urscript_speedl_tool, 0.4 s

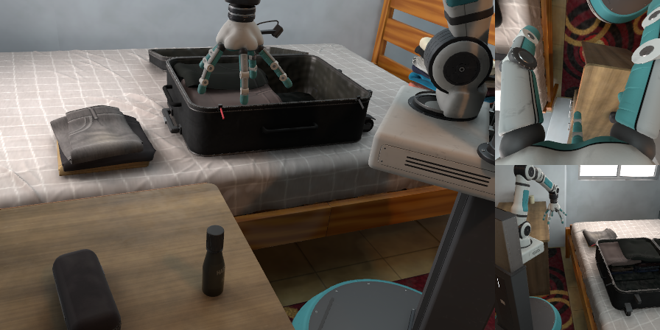R 4 379 1037, 0 100 0, -42 0 -91, 158, tips 0 -90 147, 113 -36 129, 53 73 147, -53 73 147, -113 -36 129. Camera 1354, 4 50 87, 100 -7 0

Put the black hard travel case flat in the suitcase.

speedl(in_tool([-0.001, 0.001, 0.109, 0.00, 0.00, 0.00]), a=5)
rq_move(0)
set_thumb([0.000, 0.000, 0.000])
set_index([0.000, 0.000, 0.000])
set_middle([0.000, 0.000, 0.000])
set_ring([0.000, 0.000, 0.000])
set_little([0.000, 0.000, 0.000])
